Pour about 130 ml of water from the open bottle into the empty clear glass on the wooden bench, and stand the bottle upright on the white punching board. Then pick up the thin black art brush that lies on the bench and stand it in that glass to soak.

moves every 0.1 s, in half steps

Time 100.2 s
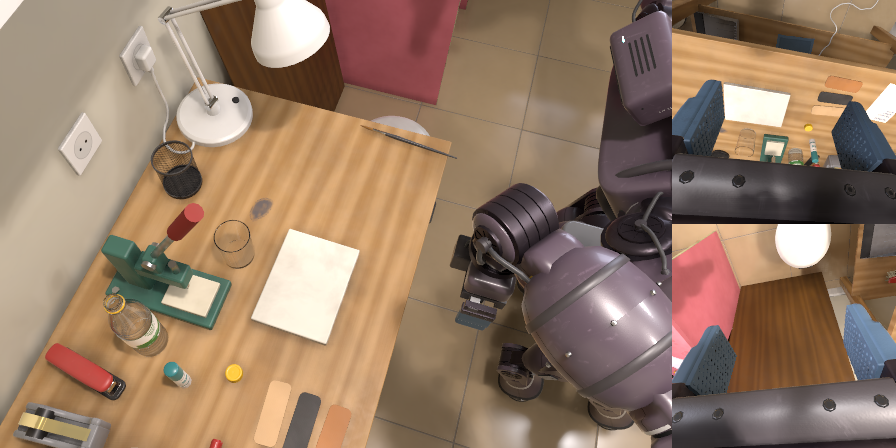C562 R573685512501600500469500405094e656653531 L548683319500600501469501405094e602647251

L500500500500500500492
L490504500500500503500
L474508499499498506500
L447518500500496510500
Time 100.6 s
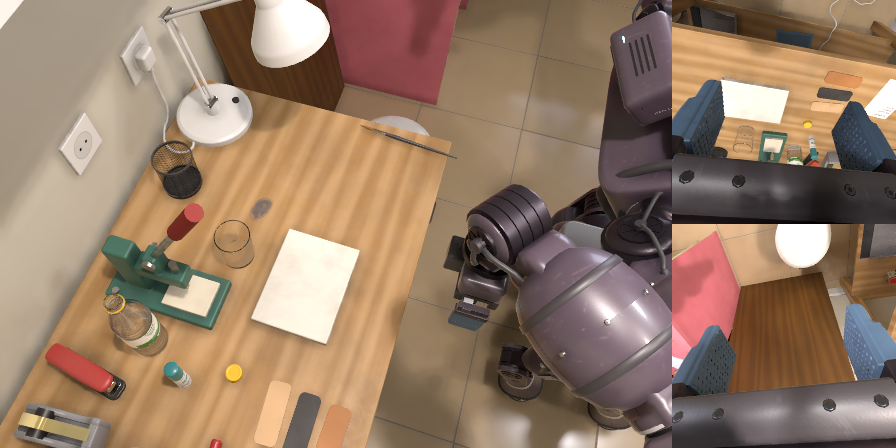C562 R573685512500600500469500405094e656653531 L544684319498600500470500405092e600647252

L420528500500496517500
L400534500501496522500
L392536499501496524500
L387536500502496526500
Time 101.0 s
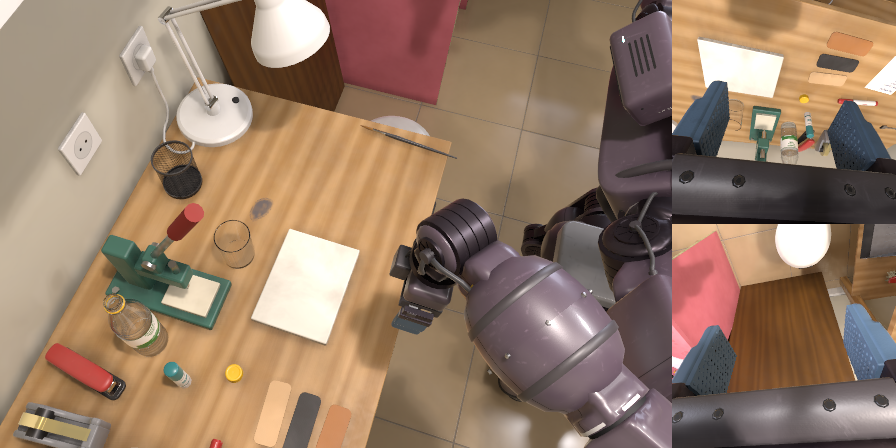C562 R573685512500600500469500405094e656653531 L524692319483599501473496404086e590650252

L387536500504498525500
L387536500504498525500
L389536498505500526500
L389536498505500526500
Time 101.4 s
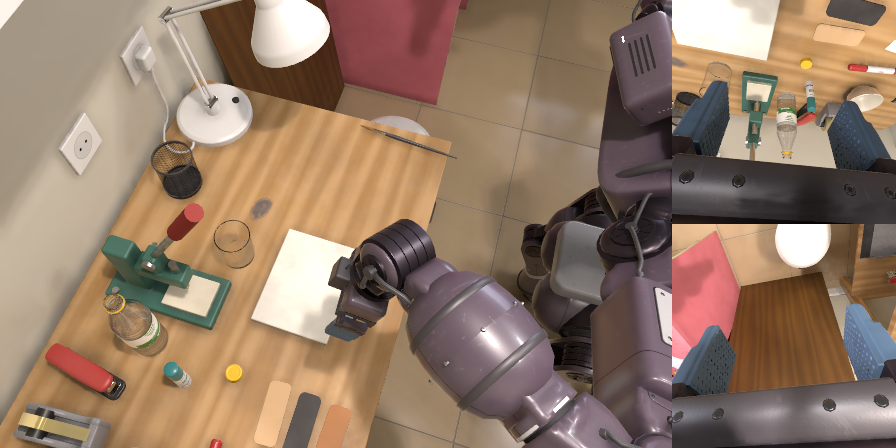C562 R573685512500600500469500405094e656653531 L503698319469595503475495403086e577656254

L389534498505500526500
L388536497505500526500
L388536497505500526500
L388534497505502526500
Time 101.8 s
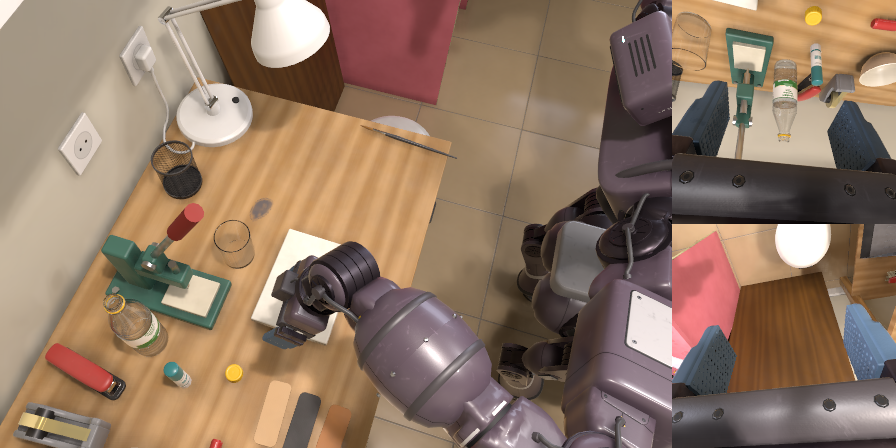C562 R573685512500600500469500405094e656653531 L478707318451587506476493403086e566665256

L389534498508502527500
L389534498508500527500e450548517
L389534498508500527500
L389532498509502526500
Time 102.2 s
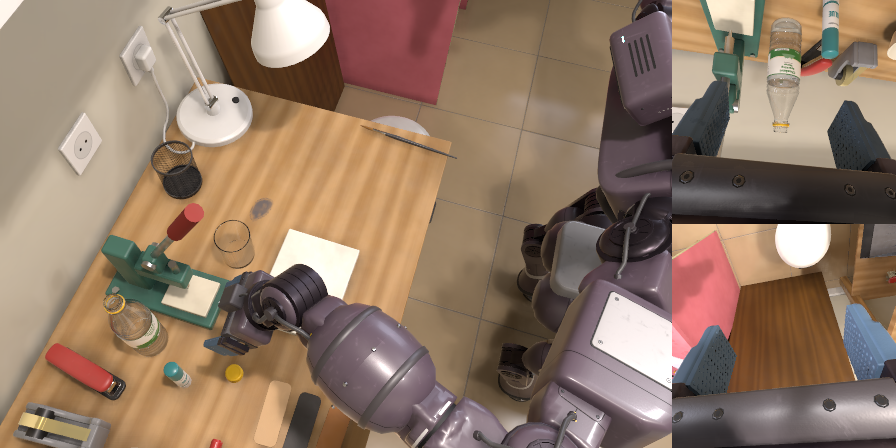C562 R573685512500600500469500405094e656653531 L455714318436576511476494403086e555676260

L389536496510502527500
L392532496512502526500
L396532498514502525500
L412524499511502522500
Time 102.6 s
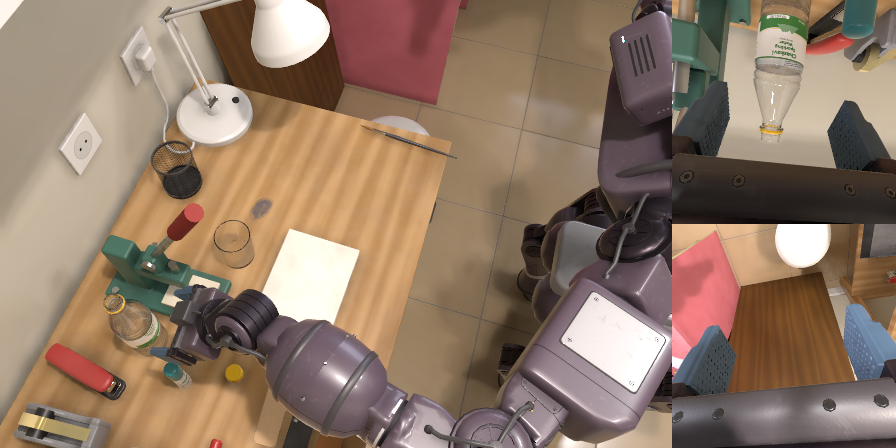C562 R573685512500600500469500405094e656653531 L433721318424563519475499403086e546689266

L437518500508502517500
L464506499506500511500
hold
L497500500
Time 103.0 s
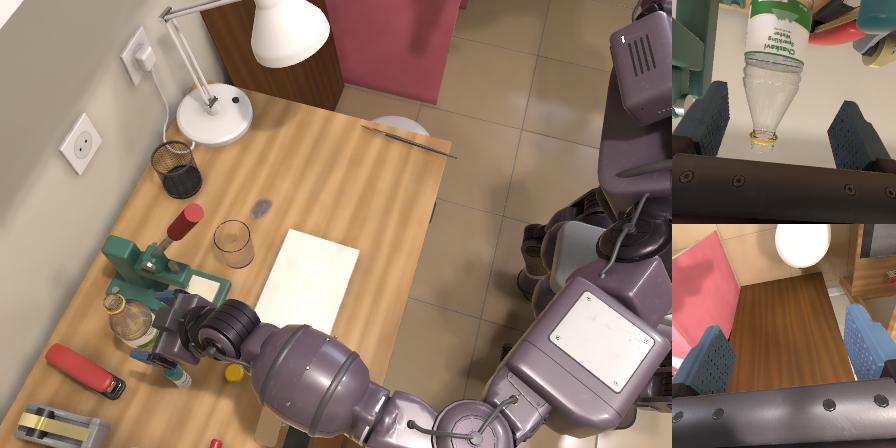C562 R573685512500600500469500405094e656653531 L427723318421558521475500403086e542694270

hold
hold
L497504502
L494510505
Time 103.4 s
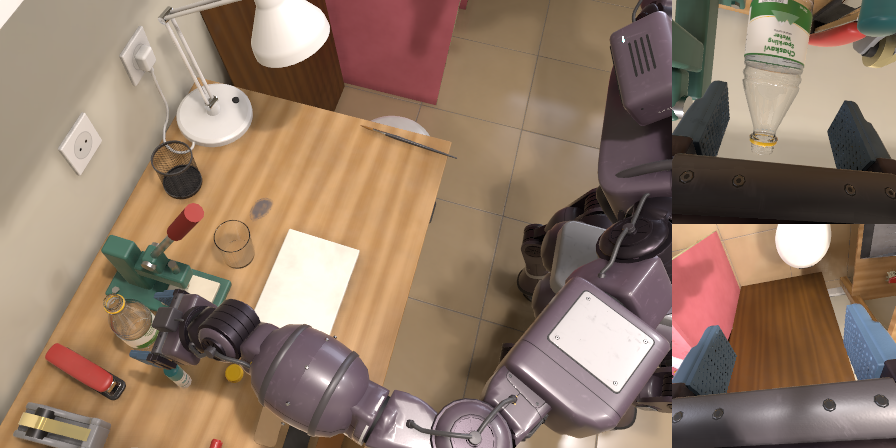C562 R573685512500600500469500405094e656653531 L426724318421557521475500403086e542695271

L484526512
L476540518
L470548523
L466544521e473526538
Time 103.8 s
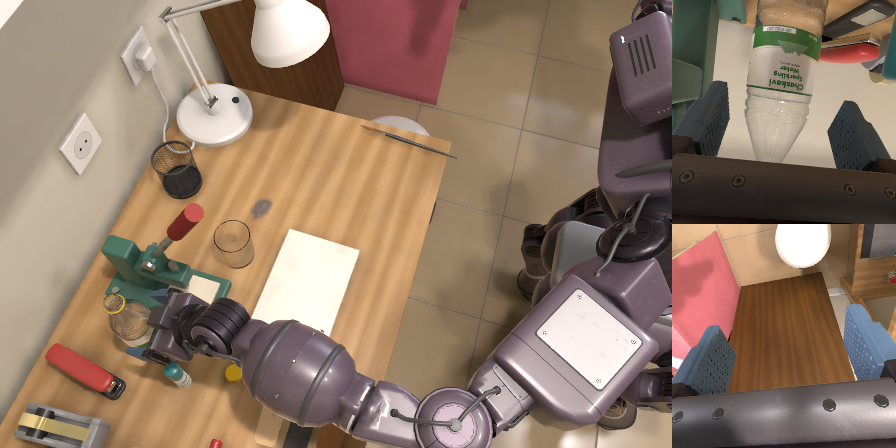C562 R573685512501600500469500405094e656653531 L421732322421558521475500403086e538700276

L464536519
L465526514
L472520509
L481512504
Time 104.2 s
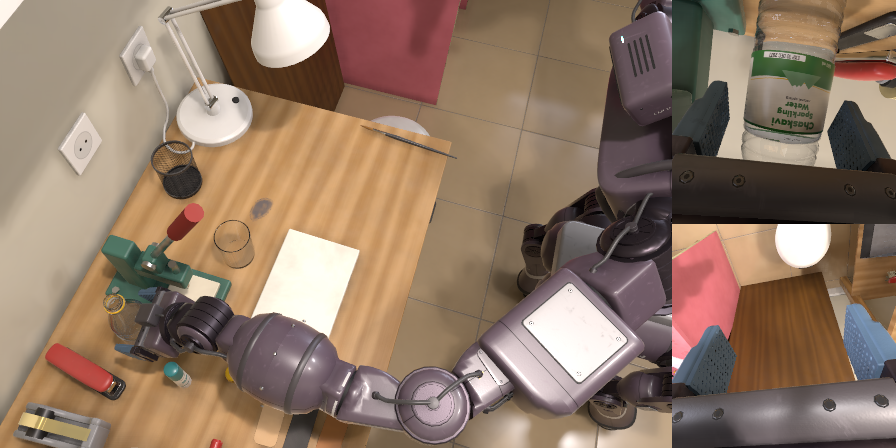C562 R573685512500600500469500405094e656653531 L414737325421557521475500403086e533704283

L490506503
L496502501
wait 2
L500500500500500500495
hold
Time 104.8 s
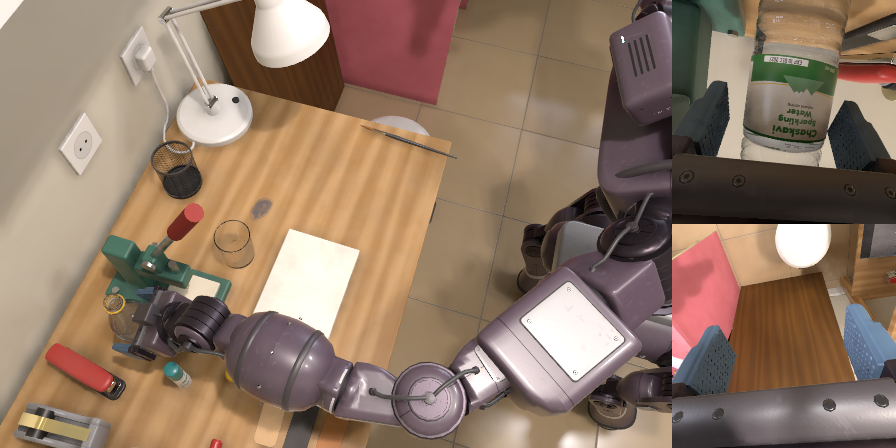C562 R573685512500600500469500405094e656653531 L413738325421557521475500403086e532705285

hold
hold
L500500500500500500495
hold
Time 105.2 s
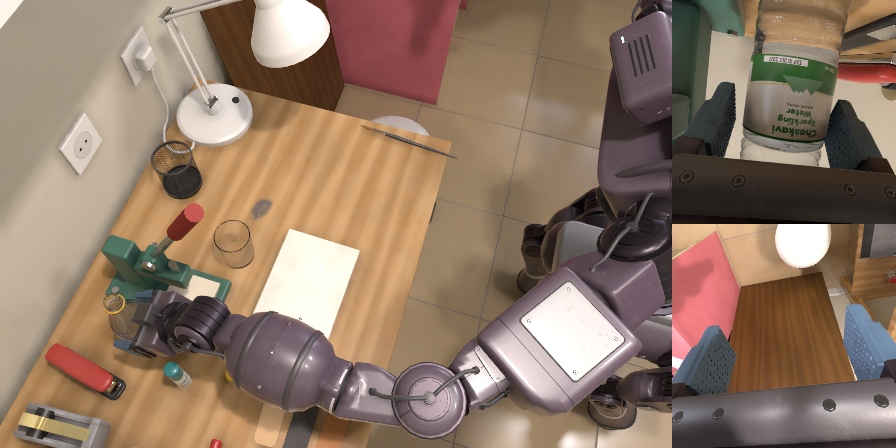C562 R573685512500600500469500405094e656653531 L413738325421557521475500403076e532705285

L500500500500500500495
hold
L500500500500500500495
hold
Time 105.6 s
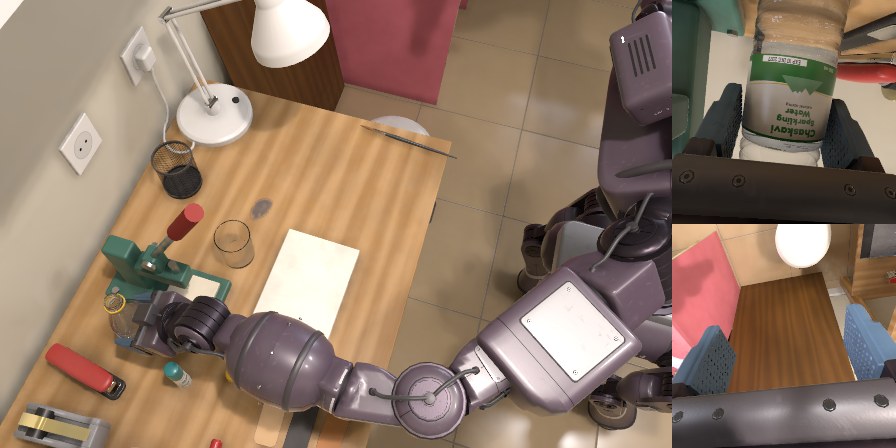C562 R573685512500600500469500405094e656653531 L413737325421557521475500403066e532705285

L500500500500500500495
hold
L501500502500500500495
hold
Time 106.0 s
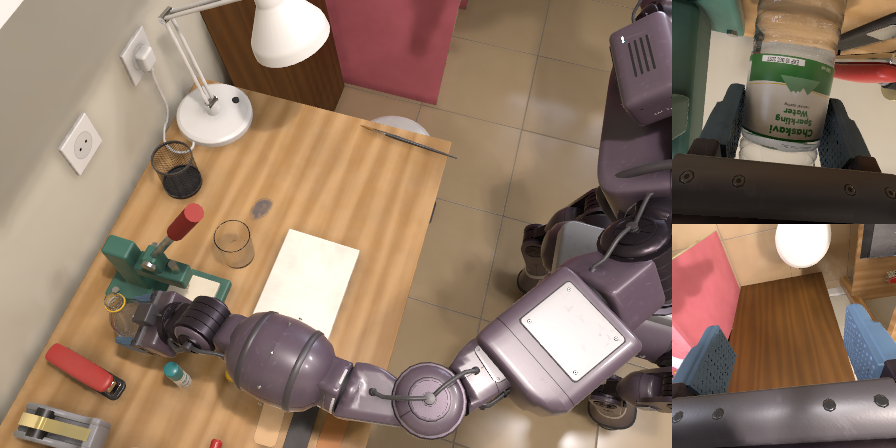C562 R573685512500600500469500405094e656653531 L413737325421557521475500403062e532705285

hold
L500500500500500500495
hold
L500500500502500499505
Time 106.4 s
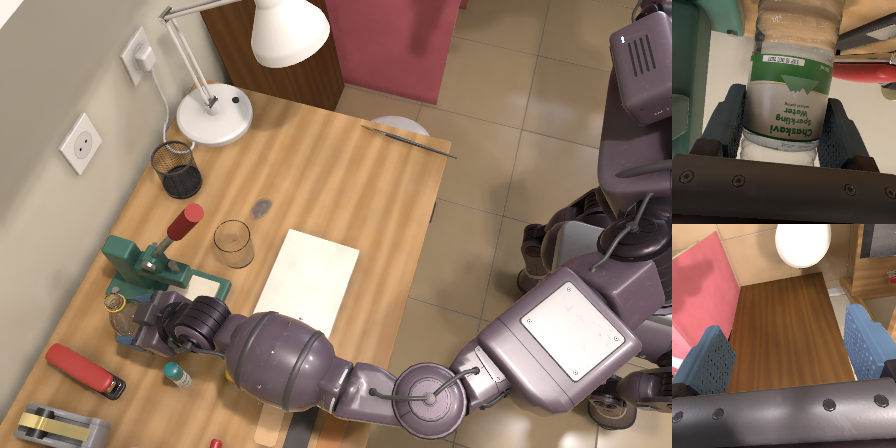C562 R573685512500600500469500405094e656653531 L413737325421557520475500403060e532705285

hold
L500500500500500500505
hold
hold
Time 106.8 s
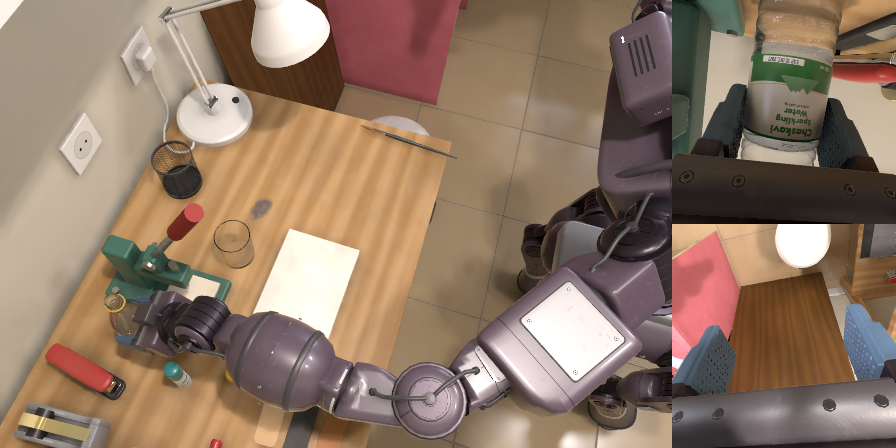C562 R573685512500600500469500405094e656653531 L413737325421557520475500403059e532705285

L503492500
L504480499502502499500
L516454498503504500500
L534426495504506499500
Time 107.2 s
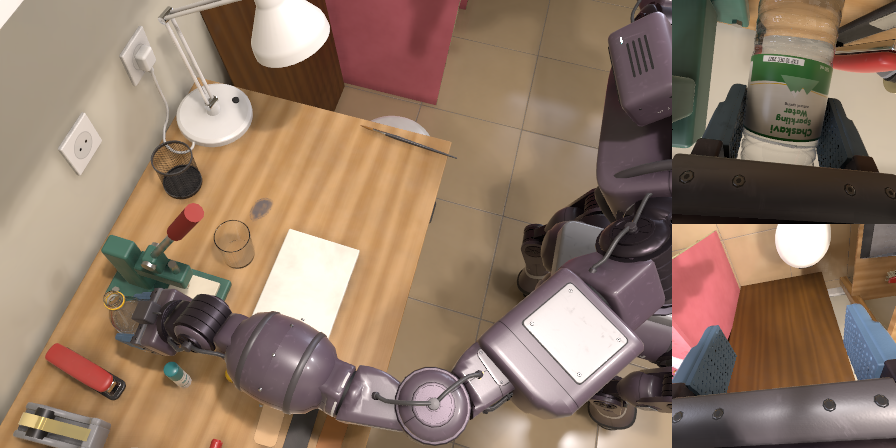C562 R573685512500600500469500405094e656653531 L416732324421558523473501404059e533703283

L554410492504508499500
L567410492503512498500
L581424494499514498500e552438436
L593438498494512499500e559432436
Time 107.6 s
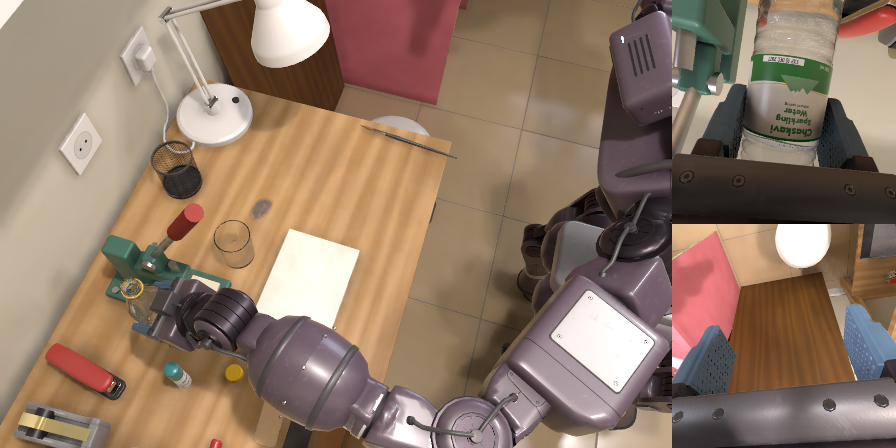C562 R573685512501600500469500405094e656652531 L430715323424559529466502406059e541692271

L602462499487510500500e563434440
L602492503477508500500
L592516506468504501500
L578528507464498502500
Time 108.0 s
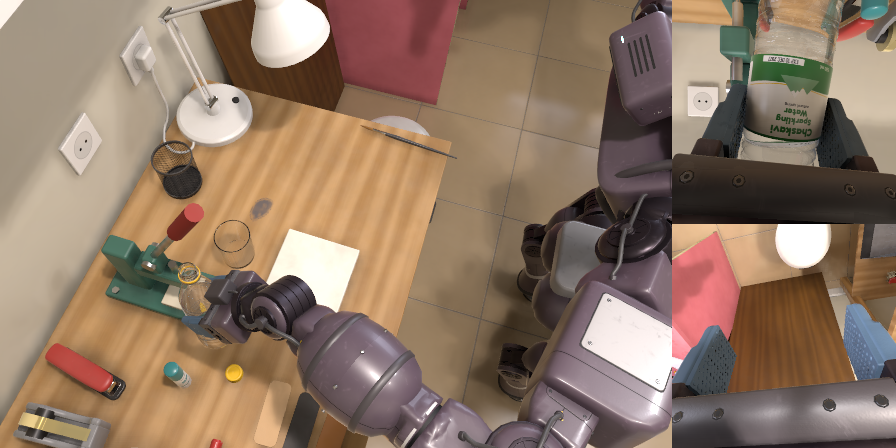C562 R573685512501600500469500405094e656653531 L450714323425563521462486409059e553680261

L560534507462494503500
L546538508462492503500
L532536509462492503500
L522530509461490504500
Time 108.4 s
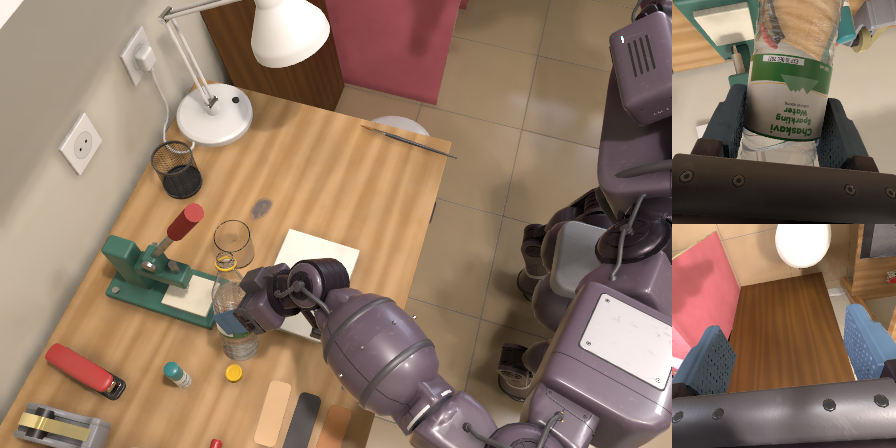C562 R573685512501600500469500405094e656653531 L459721325423564500467461414059e553681260

L514526509461488502500
L510526510461488502500
L505524514463490500500
L502522516462490499500
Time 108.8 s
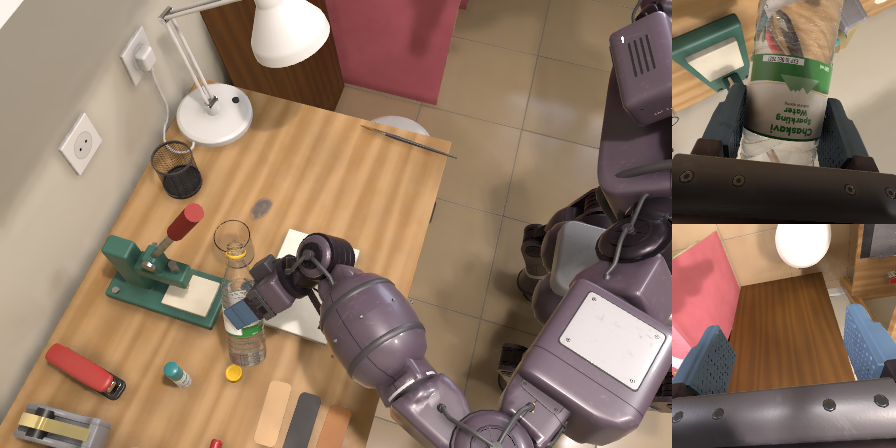C562 R573685512500600500469500405094e656653531 L461727327424560477474438426059e546689266

L498524517460490497500e458536544
L493526520460492497500e458534547
L488528521460492497500e457536552
L488534524462492496500
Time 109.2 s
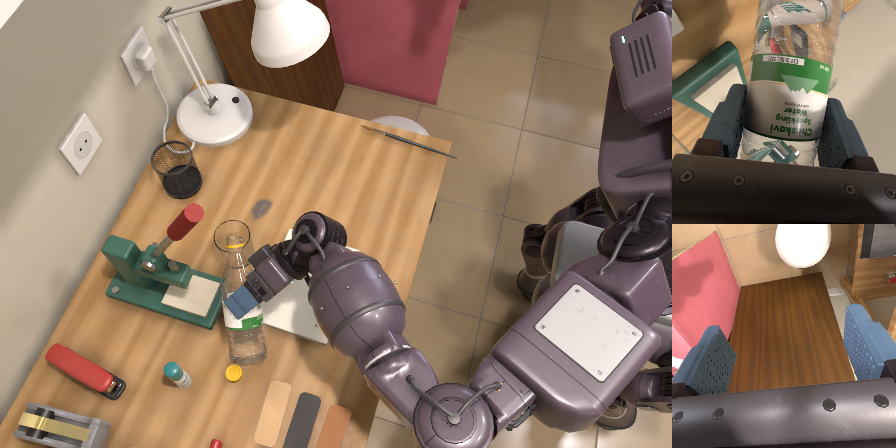C562 R573685512501600500469500405094e656653531 L459733331427552456477420445059e538696275

L485536526462494496500
L486536528462496493500
L489532526470496493500
L492526519478498494500
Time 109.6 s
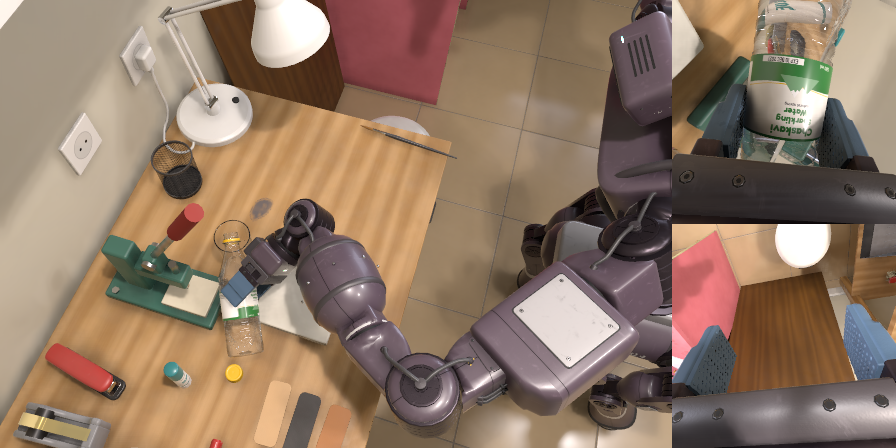C562 R573685512500600500469500405094e656653531 L456740337430543442474410464059e530704287

L496514511488500497500
L498502504494500499500
hold
hold
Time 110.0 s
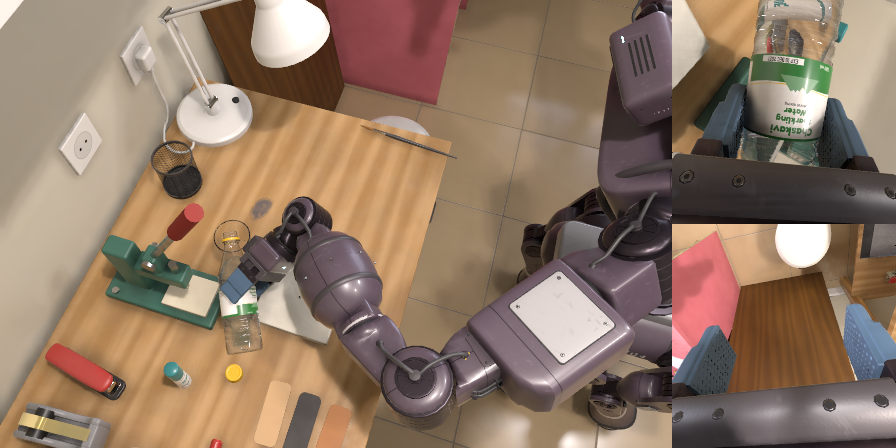C562 R573685512500600500469500405094e656653531 L456741338431541441474409468059e529705290

hold
L500498500498500501500
hold
hold
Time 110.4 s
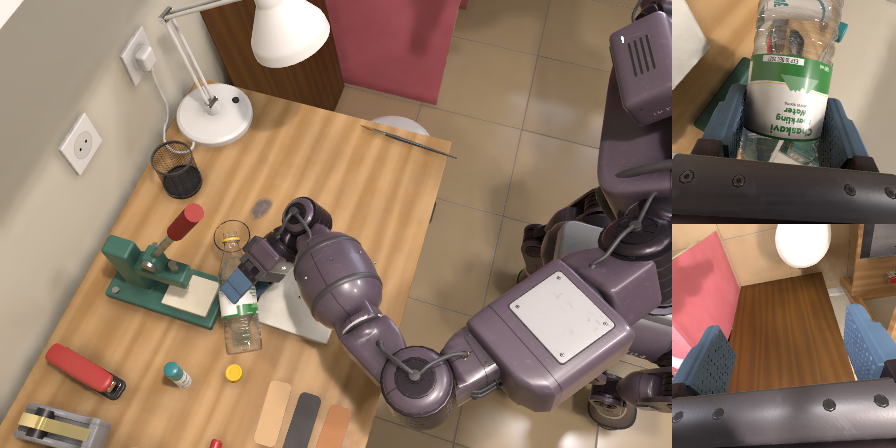C562 R573685512501600500469500405094e656653531 L455741338431541441474409468059e529706290

hold
hold
hold
hold
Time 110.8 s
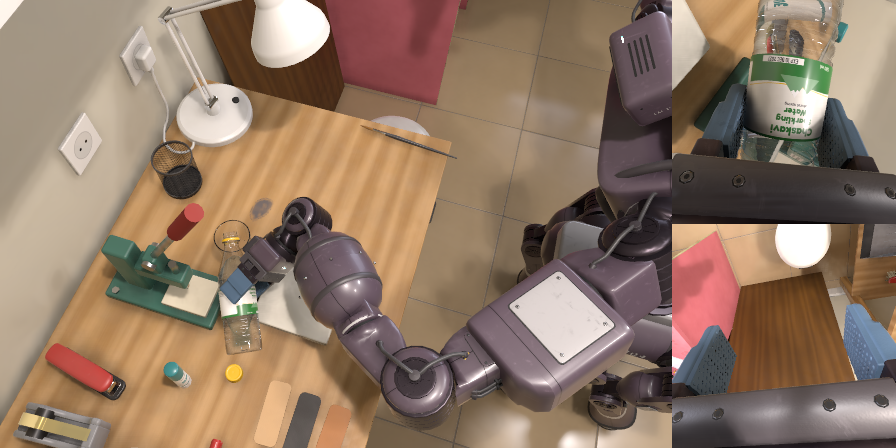C562 R573685512501600500469500405094e656653531 L455741338431541441474409468059e529706290

hold
hold
hold
hold
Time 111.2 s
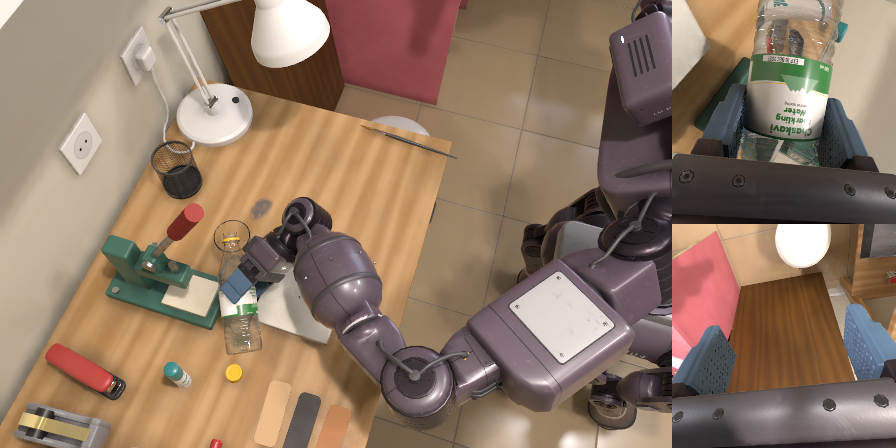C562 R573685512501600500469500405094e656653531 L455741338431541441474409468059e529706290

hold
hold
hold
hold
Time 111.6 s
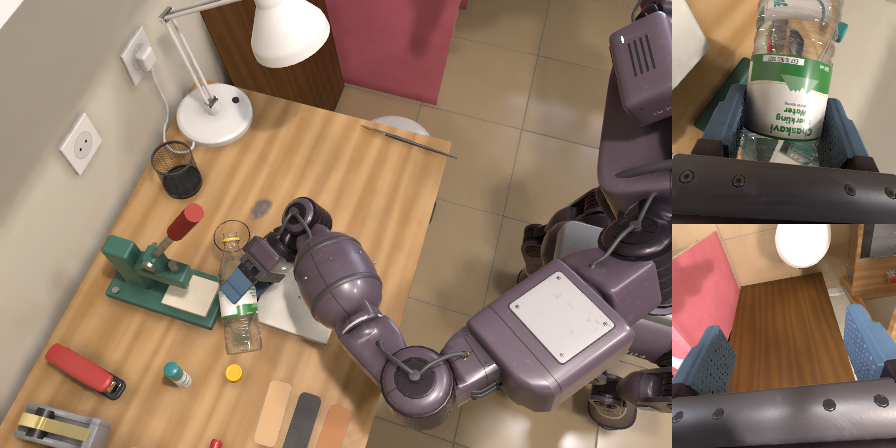C562 R573685512501600500469500405094e656653531 L455741338431541441474409468059e529706290

L502498499497500500500
L499490496489500498500
L495482494479500496500
L496480495478500497500
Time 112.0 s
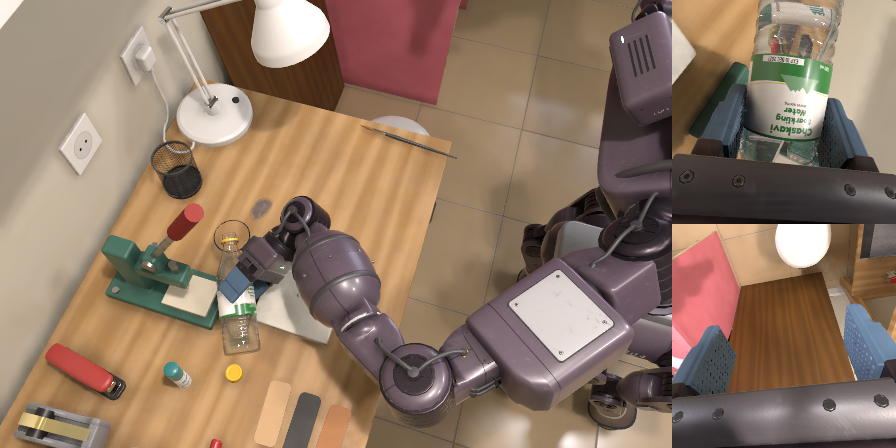C562 R573685512500600500469500405094e656653531 L455739337431536437472407477059e529705291

L499484498480500497500
L502488499486500498500
L500492500490500500500
hold
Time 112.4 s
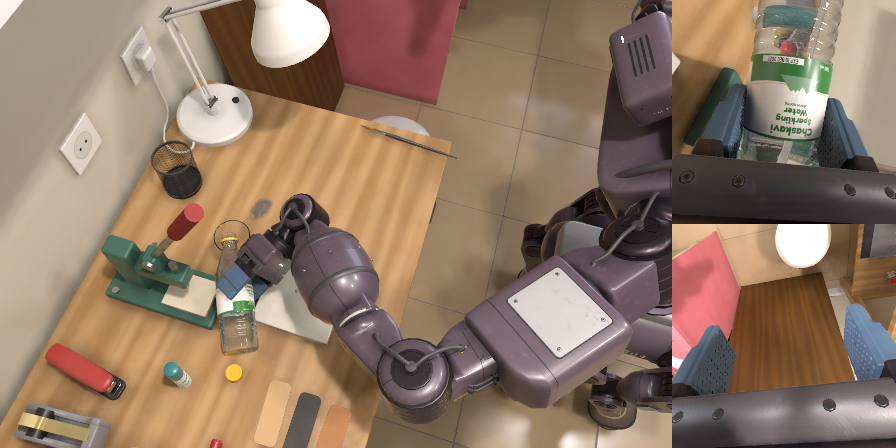C562 R573685512501600500469500405094e656653531 L455737336432531434471405485059e528704292

L501496502496500501500
L503496500496500498500
L503494500496500498500
L500494500
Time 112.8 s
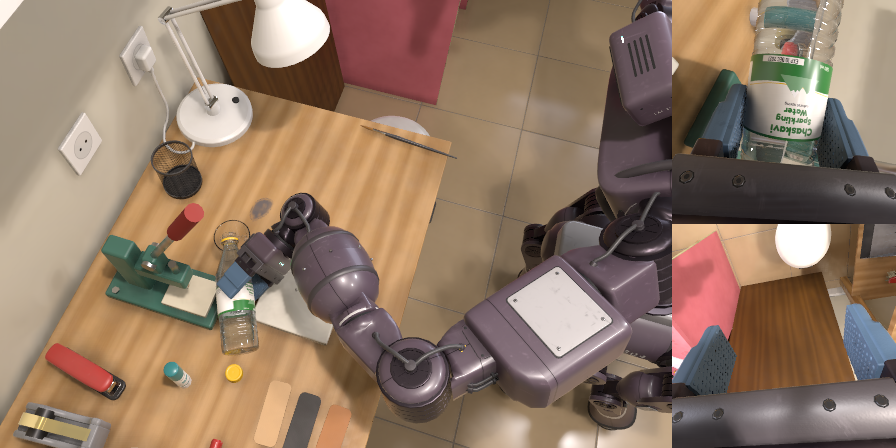C562 R573685512500600500469500405094e656653531 L455737336432530433470405487059e528704292

L500496500496500501500
L500496500
L500496500497500500500
L500494500497500500500
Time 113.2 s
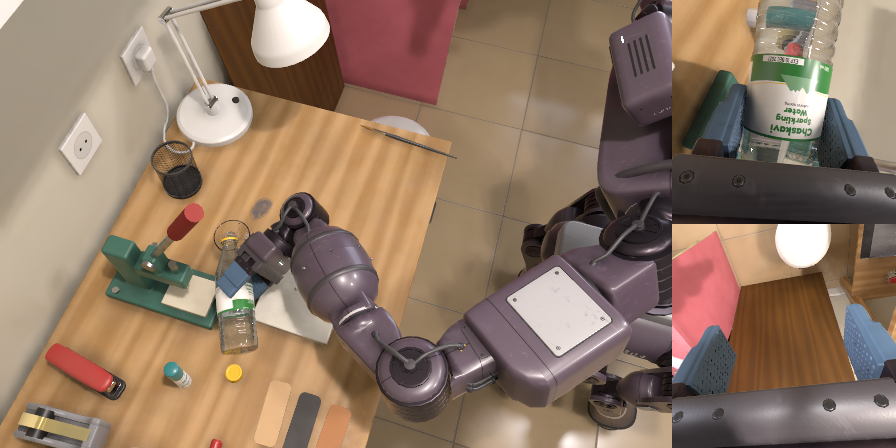C562 R573685512501600500469500405094e656653531 L455736336432529433470405489059e527704293

hold
L501496502497500500500
hold
hold
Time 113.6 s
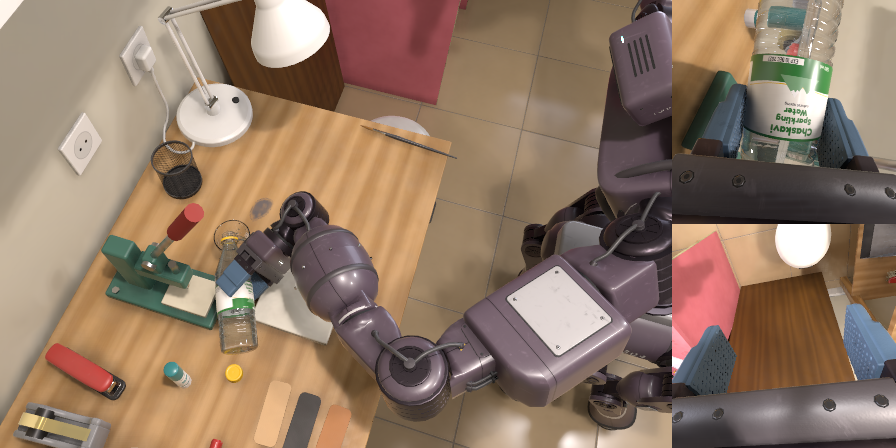C562 R573685512501600500469500405094e656653531 L455736337432529432470405490059e527703293

L500498500498500501500
hold
hold
hold
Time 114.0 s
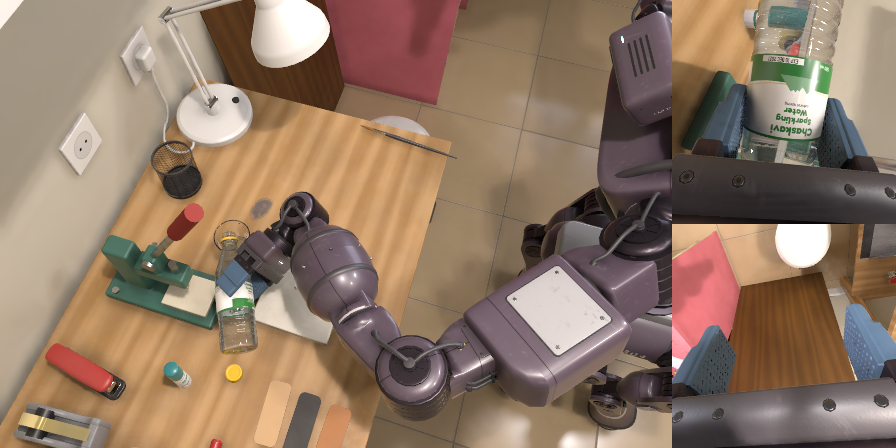C562 R573685512501600500469500405094e656653531 L455736336432528432470405491059e527703293

hold
hold
hold
hold
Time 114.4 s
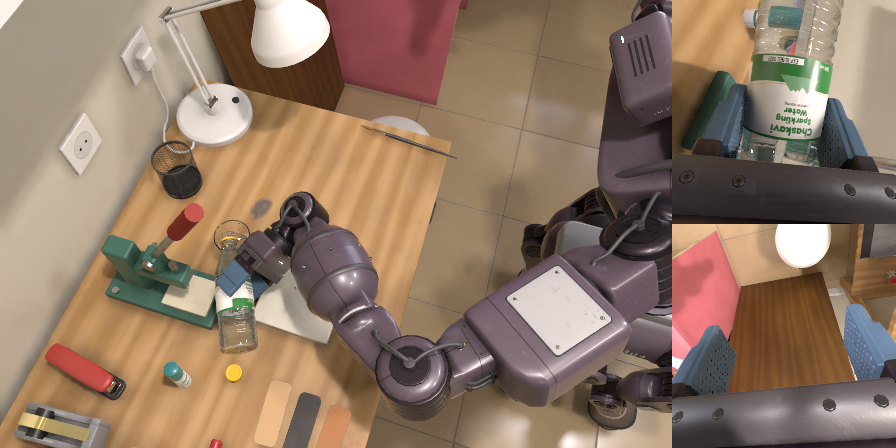C562 R573685512501600500469500405094e656653531 L455736337432528432470405490059e527703293

hold
hold
hold
L500496500497500500500
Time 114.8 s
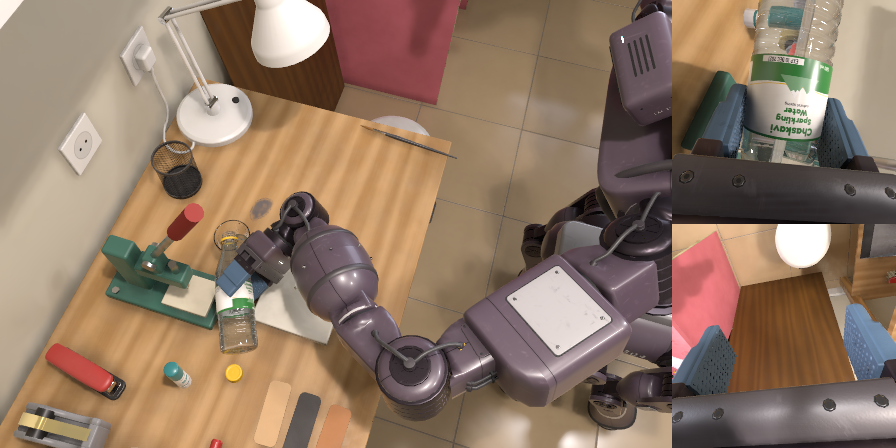C562 R573685512501600500469500405094e656653531 L455736336432528432470405491059e527703293

L500494500494500499500
L501494502
L501496502497500500500
L500496500497500500500
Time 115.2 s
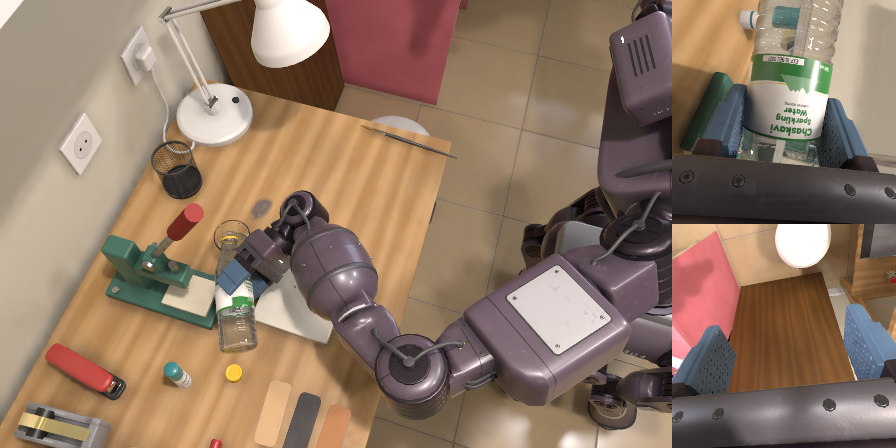C562 R573685512501600500469500405094e656653531 L455735337432527432470405493059e527703293

L500496500496500501500
L502496499497500500500
hold
L500498500
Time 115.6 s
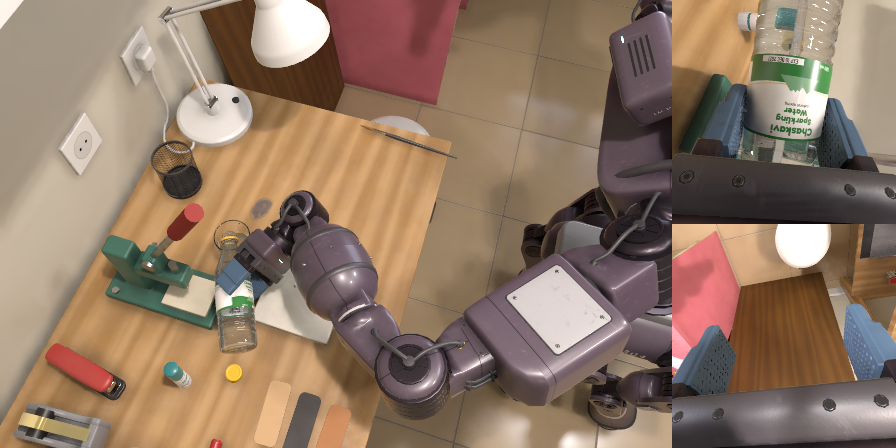C562 R573685512501600500469500405094e656653531 L455734336432526431469405494059e527703293

hold
hold
hold
hold
